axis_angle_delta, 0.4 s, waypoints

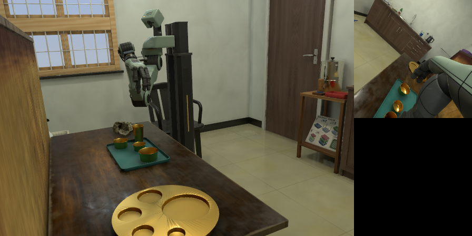R 351 613 991, 6 25 -97, -8 97 25, 92, tips 20 0 149, 30 112 150, 8 112 150, -14 48 80. Base. Camera 719 1914 1185, -37 -89 -25, -92 40 -5

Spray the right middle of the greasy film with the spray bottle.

position: 5.3 -7.8 0.1; rotation: 0.11 -0.71 -0.69 14.0; gripper: 9.2; thumb: 0.0 -0.1 0.0; index: 0.0 0.0 -0.1; ring: 0.0 0.0 0.0
base: 0.0 0.0 0.0
